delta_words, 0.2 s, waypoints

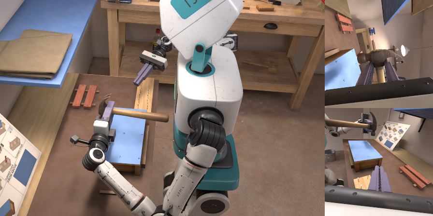R -54 999 1298, -50 34 -79, -84 0 54, 3. L -139 911 1015, 12 0 99, 1 -100 0, 31. Base. Camera 1974, 4 66 75, 100 -6 0

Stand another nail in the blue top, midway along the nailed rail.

R left 24 down 1 near 50 tipaway 0 close 3 L up 1 tipaway 0 close 30 B500500500
